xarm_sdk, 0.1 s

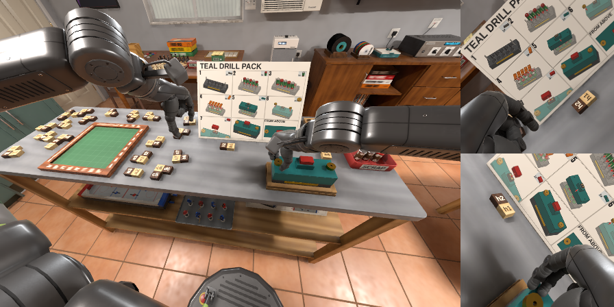R 463 -7 55, 0 -1 -100, 84 54 -1, 32, tips 15 23 124, 24 70 126, 6 70 125, -10 40 66, -21 39 59. L 420 262 171, 0 0 -100, -100 0 0, 39, tips 15 -9 124, 15 -83 125, 7 -43 74, -10 -40 66, -22 -39 60. Base. Head 18 40. Camera 133 27 418, 64 24 -73, 31 -95 -4
right.set_servo_cartesian([463.2, -7.4, 55.3, -179.4, 0.6, 122.9])
right.set_gripper_position(285)
right.move_thumb(15.5, 23.3, 124.3)
right.move_index(23.9, 70.5, 125.6)
right.move_middle(6.5, 70.4, 125.0)
right.move_ring(-9.6, 39.7, 65.9)
right.move_little(-21.4, 39.2, 59.3)
left.set_servo_cartesian([420.4, 261.6, 170.9, 179.9, 0.0, -90.1])
left.set_gripper_position(344)
left.move_thumb(14.9, -9.5, 124.5)
left.move_index(15.0, -83.5, 125.2)
left.move_middle(6.6, -43.1, 73.6)
left.move_ring(-10.2, -40.1, 65.8)
left.move_little(-21.6, -38.6, 59.8)
base.move(0.0, 0.0, 0.0)
head.move(18.0, 40.1)

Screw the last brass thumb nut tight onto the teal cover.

right.set_servo_cartesian([464.6, -7.2, 56.2, -180.0, 0.3, 145.4])
right.set_gripper_position(283)
right.move_thumb(15.2, 22.6, 124.3)
right.move_index(23.8, 70.8, 125.5)
right.move_middle(6.5, 70.6, 125.0)
right.move_little(-21.5, 39.3, 58.8)
left.set_servo_cartesian([420.4, 262.0, 170.8, 179.9, 0.1, -90.1])
left.set_gripper_position(347)
left.move_thumb(14.9, -9.9, 124.5)
left.move_index(15.0, -82.9, 125.2)
left.move_middle(6.6, -43.6, 73.4)
left.move_ring(-10.3, -40.1, 65.7)
left.move_little(-21.4, -38.6, 59.9)
base.move(0.1, 0.0, 0.0)
